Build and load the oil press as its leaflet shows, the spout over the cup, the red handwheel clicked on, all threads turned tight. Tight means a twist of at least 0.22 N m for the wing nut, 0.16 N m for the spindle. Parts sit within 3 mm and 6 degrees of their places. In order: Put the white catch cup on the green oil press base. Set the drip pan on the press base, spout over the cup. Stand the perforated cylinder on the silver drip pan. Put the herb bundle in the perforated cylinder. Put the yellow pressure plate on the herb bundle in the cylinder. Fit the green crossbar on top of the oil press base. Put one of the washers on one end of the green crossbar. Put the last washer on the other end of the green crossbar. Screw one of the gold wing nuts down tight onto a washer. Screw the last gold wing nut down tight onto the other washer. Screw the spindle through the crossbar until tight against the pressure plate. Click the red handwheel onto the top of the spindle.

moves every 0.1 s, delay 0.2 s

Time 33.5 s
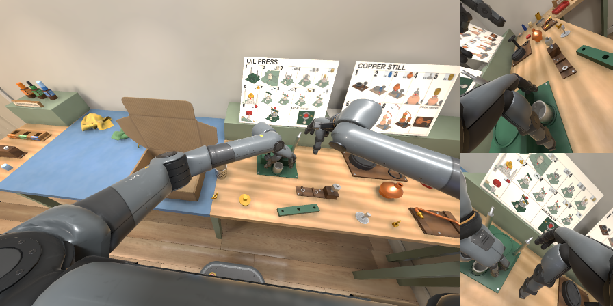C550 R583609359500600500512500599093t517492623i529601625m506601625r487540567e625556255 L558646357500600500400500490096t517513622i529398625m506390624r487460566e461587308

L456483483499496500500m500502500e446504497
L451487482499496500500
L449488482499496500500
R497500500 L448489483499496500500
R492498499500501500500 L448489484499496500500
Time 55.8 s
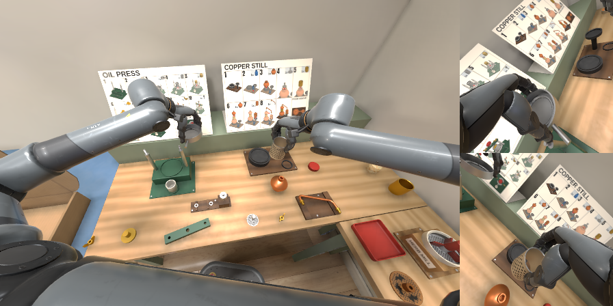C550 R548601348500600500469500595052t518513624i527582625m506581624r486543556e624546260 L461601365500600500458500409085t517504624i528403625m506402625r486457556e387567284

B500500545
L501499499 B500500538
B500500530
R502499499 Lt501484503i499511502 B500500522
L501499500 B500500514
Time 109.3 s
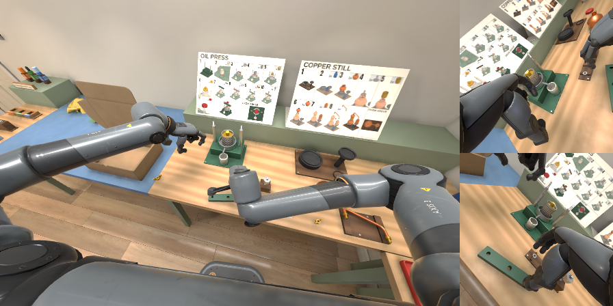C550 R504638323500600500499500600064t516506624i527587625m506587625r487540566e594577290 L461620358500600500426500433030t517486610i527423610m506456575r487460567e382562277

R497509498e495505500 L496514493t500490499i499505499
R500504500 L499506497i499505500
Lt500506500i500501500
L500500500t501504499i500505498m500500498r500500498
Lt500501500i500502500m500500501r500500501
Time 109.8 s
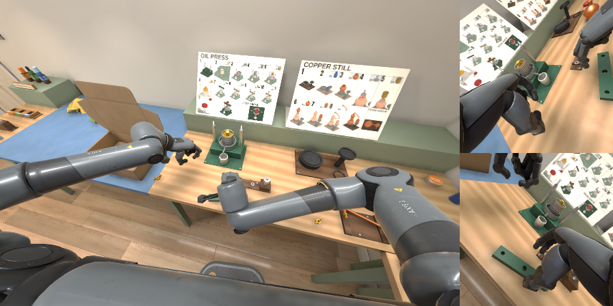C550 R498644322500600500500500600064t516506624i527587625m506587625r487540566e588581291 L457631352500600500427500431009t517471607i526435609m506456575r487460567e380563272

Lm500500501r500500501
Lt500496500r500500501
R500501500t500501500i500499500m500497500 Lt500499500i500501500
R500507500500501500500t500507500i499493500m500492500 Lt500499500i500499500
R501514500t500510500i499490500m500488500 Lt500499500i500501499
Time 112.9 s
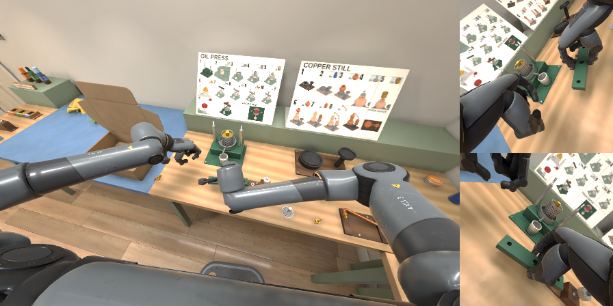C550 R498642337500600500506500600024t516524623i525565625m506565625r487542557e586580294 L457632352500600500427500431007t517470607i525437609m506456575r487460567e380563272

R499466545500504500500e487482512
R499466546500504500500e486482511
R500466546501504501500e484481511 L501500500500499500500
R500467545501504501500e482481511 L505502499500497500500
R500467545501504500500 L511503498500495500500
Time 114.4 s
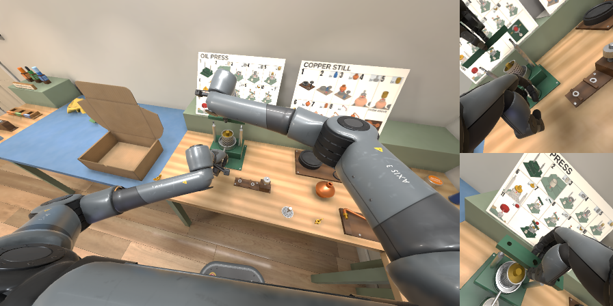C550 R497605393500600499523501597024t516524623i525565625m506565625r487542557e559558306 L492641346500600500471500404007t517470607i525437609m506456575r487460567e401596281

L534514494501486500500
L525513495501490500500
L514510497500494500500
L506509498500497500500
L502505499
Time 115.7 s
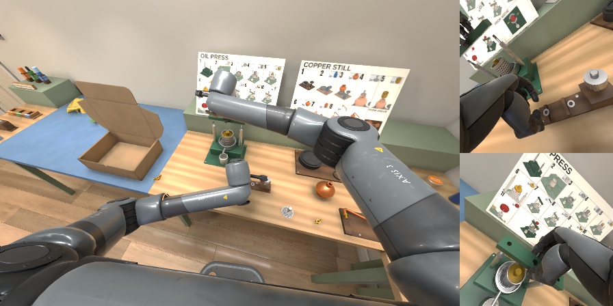C550 R497606393500600500523500597024t516524623i525565625m506565625r487542557e559558306 L511649343500600500499500400007t517470607i525437609m506456575r487460567e426609285

R500520499
R500518500
R499512499
R499506499
hold
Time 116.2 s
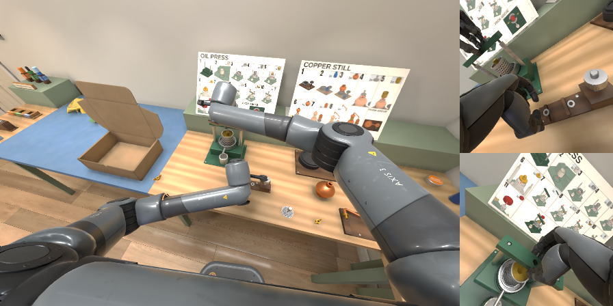C550 R497615393500600500523500597024t516524623i525565625m506565625r487542557e559562306 L511649343500600500499500400007t517470607i525437609m506456575r487460567e426609285

R501500500
hold
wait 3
L500504500
L501508500
L501513499
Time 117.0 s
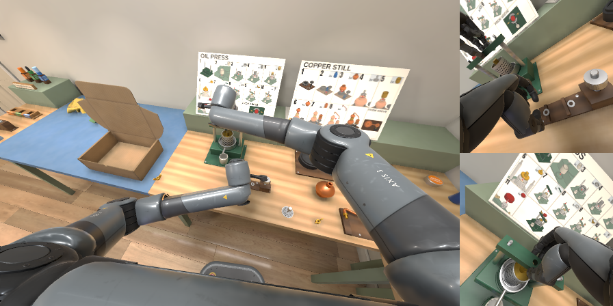C550 R497617393500600500523500597024t516524623i525565625m506565625r487542557e559563306 L511649343500600500499500400007t517470607i525437609m506456575r487460567e426609285

L500517499
L500517500500500499500
L500513500
L500508500
L501504500
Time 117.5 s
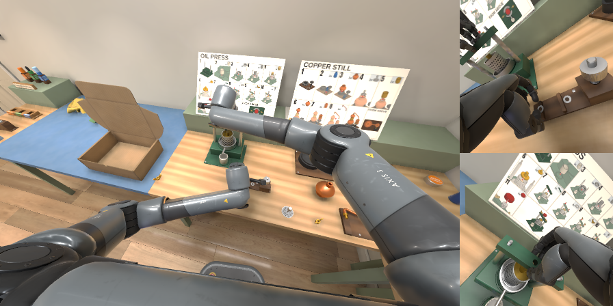C550 R497617393500600500523500597024t516524623i525565625m506565625r487542557e559563306 L511657343500600500499500400007t517470607i525437609m506456575r487460567e426611283

hold
L500501499
hold
hold
Lt500499500i500502500
Lt500496500i500505500
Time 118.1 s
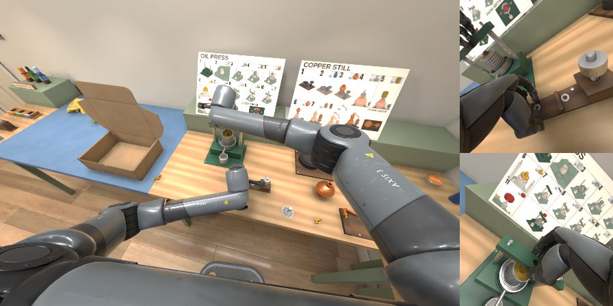C550 R497617393500600500523500597024t516524623i525565625m506565625r487542557e559563306 L511659343501600500499500400006t517470607i525437609m506456575r487460567e426611283

hold
Li500504500
Lt500502500i500500501
Lt500500499i500502499m500500499r500500499
Lt500498499i500503498m500500497r500500497
Lt500497499i499504498
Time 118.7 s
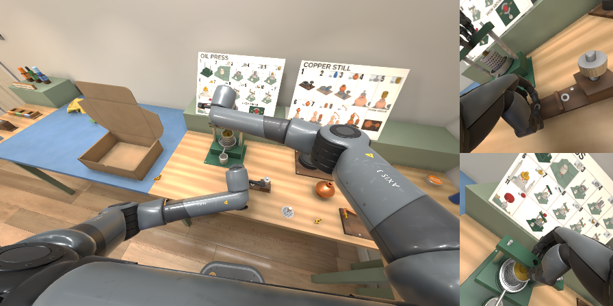C550 R497617393500600500523500597024t516524623i525565625m506565625r487542557e559563306 L511659343501600500499500400002t517467607i525441609m506456575r487460567e426611283

Lm500500497r500500497
Lm500500497r500500497
Lm500500497r500500497
R500500500t502520495i499490497m500489496 Lt501497499m500500497r500500497
Rt500507499i500497499m500496499
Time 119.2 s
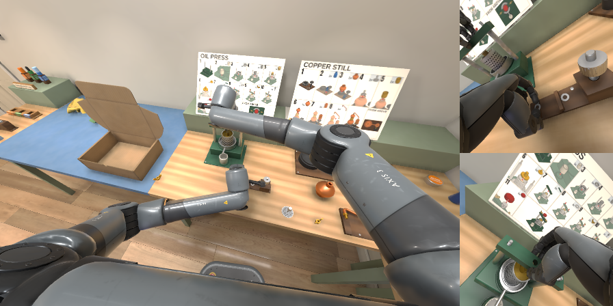C550 R497617393500600500523500597024t516524623i525565625m506565625r487542557e559563306 L511659343501600500499500400002t517468607i525442608m506456571r487460563e426611283

Rt500499500i500501500m500501500 Lm500500497r500499498
Rt500499500
Rt500499500i500502500m500502500
Rt500499500i500502500m500502500 Lm500499498r500499499
Rt500496500i501507500m500507500r500499501
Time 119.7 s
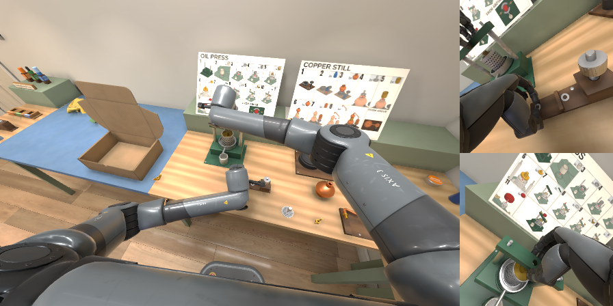C550 R497617393500600500523500597028t516521624i525566625m506566625r487542557e559563306 L511659343501600500499500400002t517468607i525442608m506456566r487459559e426611283

Rt501493500i501509500m500509500r500499505
Rt501495500r500499505
Rt500499500r500499506
Rr500499505
hold
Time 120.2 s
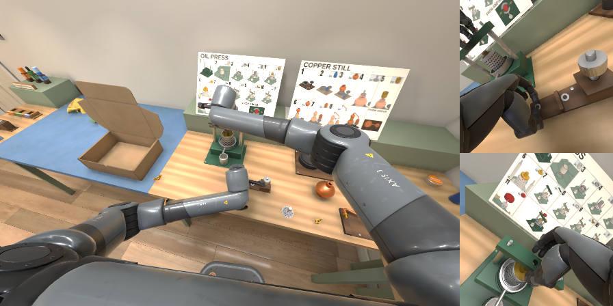C550 R497617393500600500523500597043t517516624i526576625m506575625r487541562e559563306 L511659343501600500499500400002t517468607i525442608m506455565r487458558e426611283

Rr500500502
R500499500r500500501
R500496500r500500501
R502489498500499500500
R505483495500498500500
R511478488500496500500
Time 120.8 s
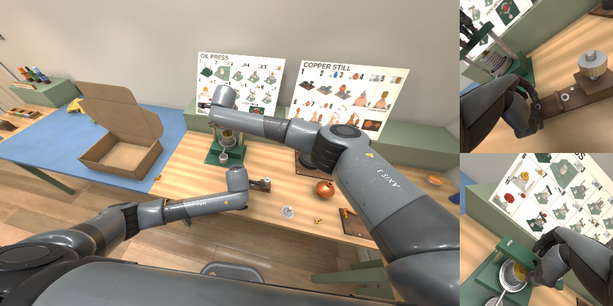C550 R497616393500600500523500597043t517517624i526576625m506576625r487540566e559563306 L511659343501600500499500400002t517468607i525442608m506455565r487458558e426611283

R519477481500494500500
R527483472500492500500e550493490 L500500500
R533491466500490500500e555494485 L500498500
R536502463499488500500 L500493501500500501500
R537511462499488500500 L499488503500501501500
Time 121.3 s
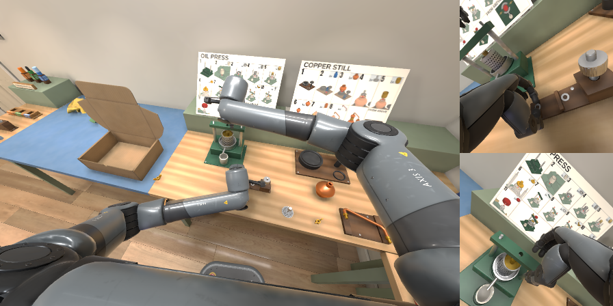C550 R505606385500600501514499599043t517517624i526576625m506576625r487540567e575559304 L511659343501600500499500400002t518468607i525442608m506455565r487458558e427611283

R537517461499488500500 L497481508500503500500
R536520461499488500500 L493474514500506500500
R536521462499488499500 L488468522500509500500
R536521462499488499500 L484464528500512500500e481479516
R535521462499488500500 L482463532500514500500e479475517
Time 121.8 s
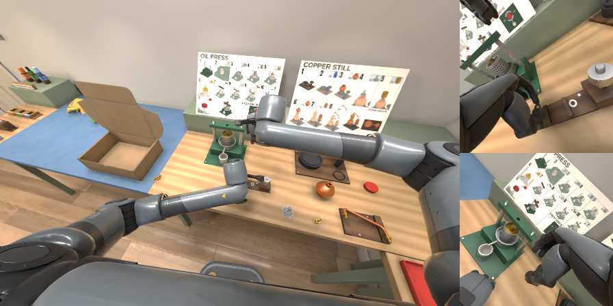C550 R523610367500600501494499600043t517517624i526576625m506576625r487540567e603561288 L510653345500600500496500400002t518468607i525442608m506455565r487458558e424609285

R536522462499489500500 L481463533500515500500e481474516
R536521463499489500500 L481463534500515500500e483473515
R536521463499488500500 L481462534500514500500
R536521463499488500500 L481463534500514500500
R536521462499489500500 L480464535500515500500
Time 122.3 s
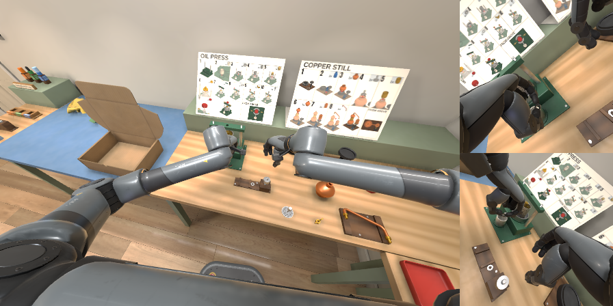C550 R544622344500600500470500596043t517517624i526576625m506576625r487540567e622558264 L500631363499600500469500405002t518468607i525442608m506455565r487458558e415596294

R536520462500489500500 L480467536500516500500
R536520463500488500500 L479471538500516500500
R536521463499488500500 L478478539500516499500
R535521463499489500500 L479485538501516499500
R535521463499489500500 L482493532501514500500
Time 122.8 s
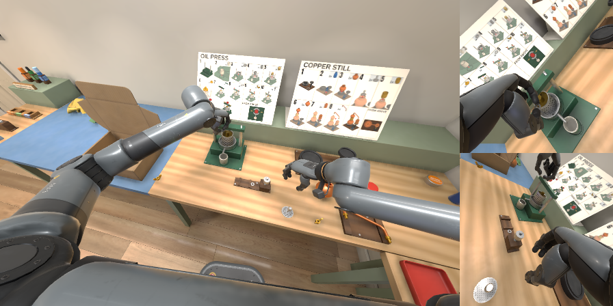C550 R564634324500600501450499587043t517517624i526576625m506576625r487540567e629546241 L489613382499600500443499418002t518468607i525442608m506455565r487458558e411581302

R535520464499489500500 L487498525501511500500
R529516470500490500500 L492502514500507500500
R523513477500492500500 L496503506
R517510481499494499500 L498503503500501501500
R513507485499495499500
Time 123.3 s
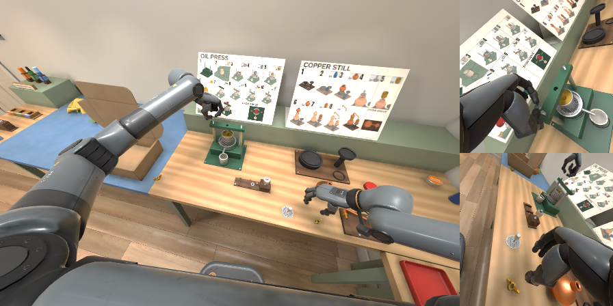C550 R582644305500600500434499575043t517517624i526576625m506576625r487540567e627535229 L481609398500600500426500433002t518468607i525442608m506455565r487458558e416574308

R509505490
R504502496500498500500
hold
hold
hold
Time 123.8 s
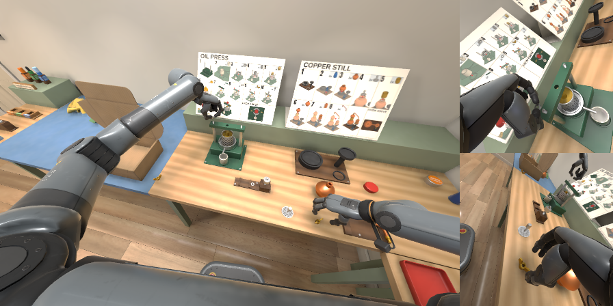C550 R589648298500600500428500570043t517517624i526576625m506576625r487540567e626533227 L480610398499600500425499433002t518468607i525442608m506455565r487458558e416574308

L500501500
L500503499
L499504499
L499505499
L499506499
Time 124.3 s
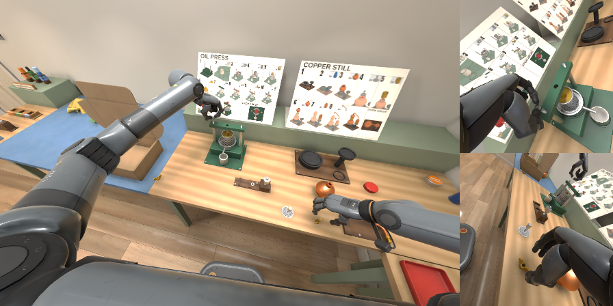C550 R589648298500600500428500569043t517517624i526576625m506576625r487540567e626533227 L480611398499600500425499433002t518468607i525442608m506455565r487458558e416575308

L500506499
L500505500
L500505500
L500506500
L500506500
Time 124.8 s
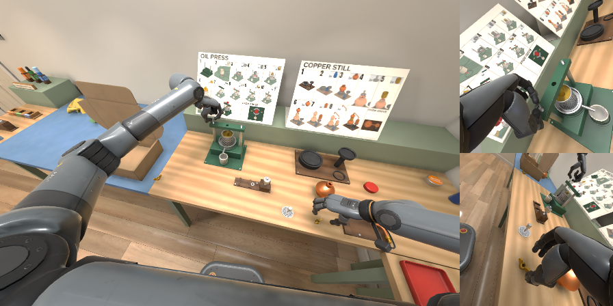C550 R589648298500600500428500569043t517517624i526576625m506576625r487540567e626533227 L480613398499600500425499433002t518468607i525442608m506455565r487458558e416576307

L500505500
L500505500
L500506500
L500506500
L500505500
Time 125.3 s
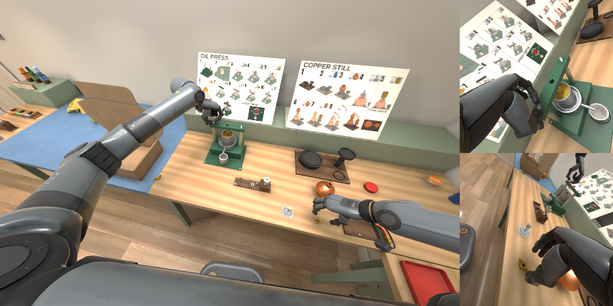C550 R589648298500600500428500569043t517517624i526576625m506576625r487540567e626533227 L480617398499600500425499433002t518468607i525442608m506455565r487458558e416577307

L500500500
hold
hold
hold
hold
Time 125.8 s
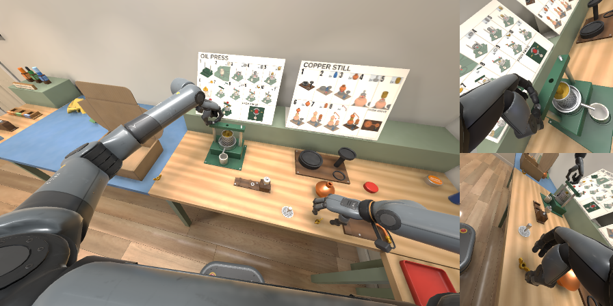C550 R589648298500600500428500569043t517517624i526576625m506576625r487540567e626533227 L480617398499600500425499433002t518468607i525442608m506455565r487458558e417577307

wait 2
Rt500497500i500505501m500495497
Rt500487501i501515502m500479485
Rt500477500i502523500m500473470 Lt500496499i500503499
Rt500475498i502522498m500476457
Rt501483497i502514497m500489470
Rm500496485
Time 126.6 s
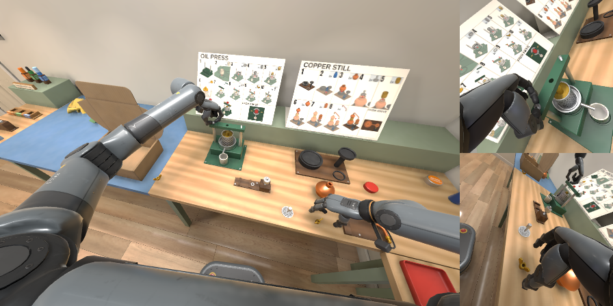C550 R589648298500600500428500569057t516500625i528595626m506551602r487540567e626533227 L480617398499600500425499433002t517468607i525442608m506455565r487458558e417577307

Rm500499494
Rm500499495
Rt500502501i500497501 Lt500497499i500502499
R500498500t499508501i499491501 Lt500499500i500501500
R500497500t500511501i499489501 Lt500501500i500499500
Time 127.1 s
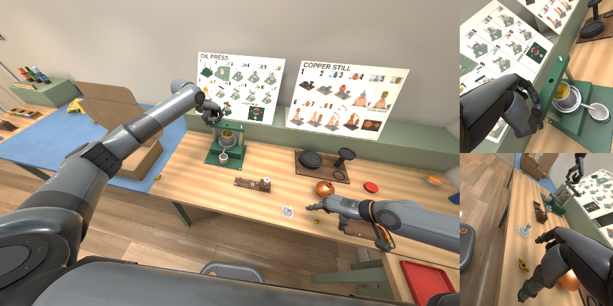C550 R589648298500600500428500569070t517488622i529605624m506544576r487540567e626533227 L480617398499600500425499433002t517467607i525442609m506455565r487458558e417577307

Rt500513501i499489500 Lt500502500i500498500
Ri499489500 L500500500t500503500i500497500
R500501500i499489500 Lt500504500i500497500
R500503499i499489500 L501497499501500499500t500507500i501492500m500500502r500501502
Rt500502498i499489500 L503492496501499499500t500505500i501492500m500501505r500501505
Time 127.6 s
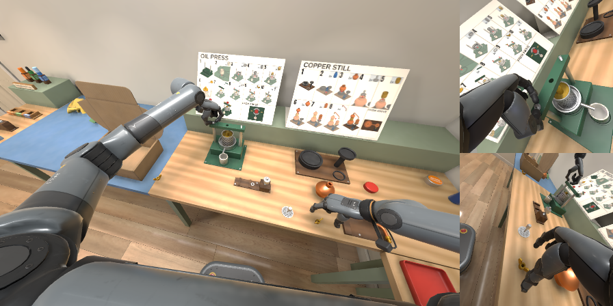C550 R589647298500600500428500569046t517503626i527588625m506543575r487540567e626532227 L480617398499600500425499433005t517469607i525440608m506455565r487458558e417577307

Rt500508499i499488500 L507488491500497500500t500502500i500495500m500501507r500501506
Rt500510500i499489500 L513486482500493500500m500501507r500501505
Rt499510500i499494500 L520487473500489500500i500501500m500500505r500500504
Rt500510500i500497500 L526494466500486500500r500500502
Rt500509500 L529504462500485500500
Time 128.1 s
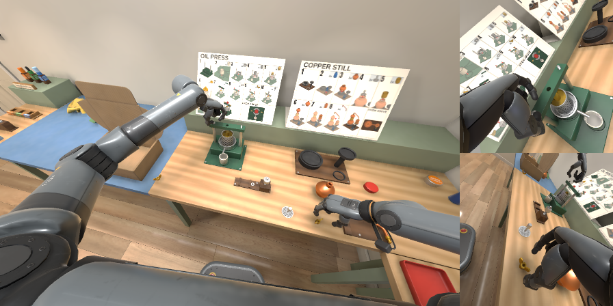C550 R589648298500600500428500569029t517512624i526570625m506543575r487540567e626532227 L484612392500600500431500428013t517474607i526433608m506457573r487460565e414578305

Rt500501500i500498500 L530515462500485500500m500500501
Rt500505499i499492498m500500499r500500499 L529523463499485500500
Rt500502500i500500499m500501500r500501500 L528528464499485499500r500500501
Rt500505500i500502500r500500501 L528531465500486499500
Rt500508499i499495499m500500499r500500499 L527532465500486500500
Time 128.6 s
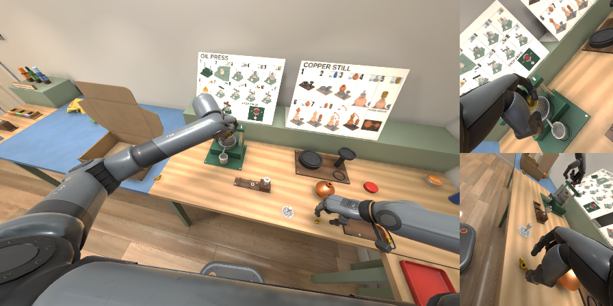C550 R589648298500600500428500569017t517521623i525564624m506544574r487540566e626532227 L500618373500600500454500411012t517474607i526434608m506456575r487460566e414586301

Rt500502500i500501501m500500501r500499500 L527531465500486500500
L527531465500486500500
Rm500500501r500500501 L527531465500486500500e525520491
Ri500502500 L526531466499486500500
L524530469500487500500
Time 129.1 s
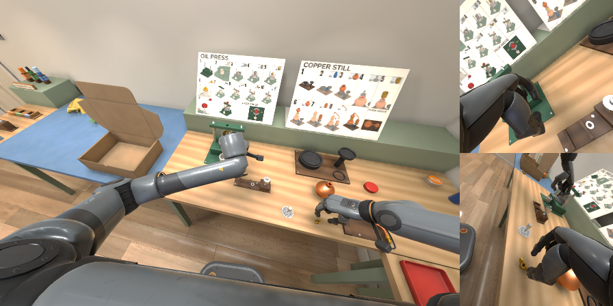C550 R589648298500600500428500569014t517525623i525567625m506544575r487540567e626532227 L515635354500600501479501402012t517474607i526434608m506456575r487460567e425600295

L519528474500490501500
L514523481500493500500
L508517490500496500500
L503510496
L501505499
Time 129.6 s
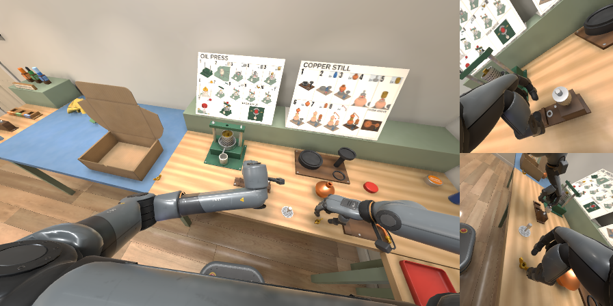C550 R589648298500600500428500569015t517524624i525568625m506544575r487540567e626532227 L525650340500600501498501400012t517474607i526434608m506456575r487460567e437609289

hold
hold
hold
L499503501499499500500t500499500
L499508501t501498500i500502500m500500499r500500499
L500514501t500498501m500499500r500500499
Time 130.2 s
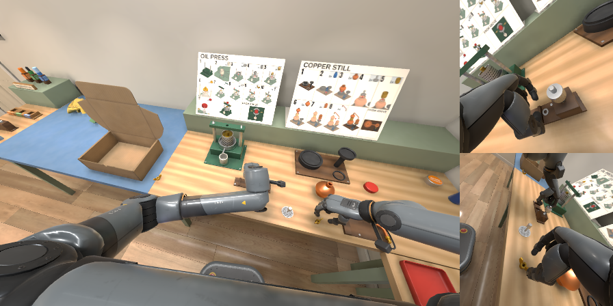C550 R589648298500600500428500569015t517524624i525568625m506544575r487540567e626532227 L526652339500600501499501400012t517474607i526434608m506456575r487460567e438610288

L501517501t500499500i500501500m500499500
L500516500t500497499i500502499m500500498r500500499e500501500
L500512499t500499500i500500501m500501500r500500501
L500508500t500499500i500502500m500501500r500501500
L500505500t500500501i500501501m500500501r500500501
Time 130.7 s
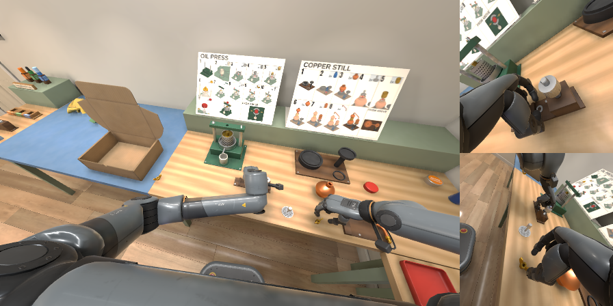C550 R589648298500600500428500569015t517524624i525568625m506544575r487540567e626532227 L526659340500600500499500400008t517471607i526436608m506456574r487460566e439611287

Lt500499500i500501500
Lt501497499i500503499m500500498r500500498
Lm500500497r500500497
Lt500498499i500503499m500500497
Lt499502501i500498501m500500502r500500502
